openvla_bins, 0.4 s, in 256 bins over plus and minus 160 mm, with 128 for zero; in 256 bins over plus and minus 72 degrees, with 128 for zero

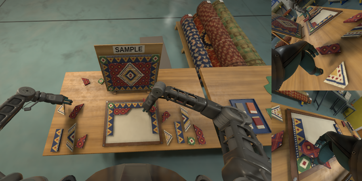R 103 125 711, 10 23 97, -64 76 -11, 45, tips 15 16 125, 24 76 125, 6 76 125, -10 42 56. L -556 103 718, -3 37 93, -100 6 -5, 56, tips 15 -11 125, 24 -82 126, 7 -82 125, -10 -40 66. Base. Head 0 69. Camera 1568, 0 -36 -93

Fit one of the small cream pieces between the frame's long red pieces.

100 149 124 131 108 73 79 128 128 128 128 128 128 128 128 128 128 128 128 88 155 125 129 123 109 150 128 128 128 128 128 128 128 128 128 128 128 128 128 128 128 128 128
